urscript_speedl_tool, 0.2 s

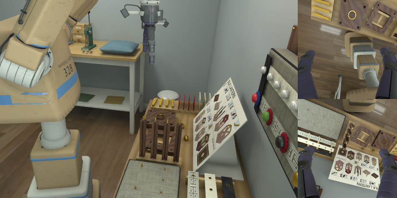R 4 203 763, 0 100 0, -15 0 99, 126, tips 0 -74 146, 0 74 147. L 9 287 1129, 0 100 0, 15 0 -99, 126, tips 0 75 146, 0 -74 147. Base. Camera 668, 1 43 90, 100 -3 0

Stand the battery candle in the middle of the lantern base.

speedl(in_tool([-0.026, -0.136, 0.050, 0.07, 0.02, 0.09]), a=5) # right
rq_move(0) # right
set_thumb([0.000, 0.000, 0.000]) # right
set_index([0.000, 0.000, 0.000]) # right
speedl(in_tool([0.002, 0.000, 0.001, 0.00, 0.00, 0.00]), a=5) # left
rq_move(0) # left
set_thumb([0.000, 0.000, 0.000]) # left
set_index([0.000, 0.000, 0.000]) # left
set_base([0.000, 0.000, 0.00])
